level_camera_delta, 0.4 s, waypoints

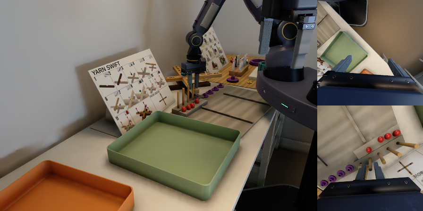R 154 436 1143, 0 100 -1, -91 0 -40, 24. L 250 136 525, 0 100 0, 16 0 -99, 110. Base. Camera 540, -1 42 91, 100 3 0

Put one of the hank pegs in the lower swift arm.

R500547500500500500500 L500500500 B500500500
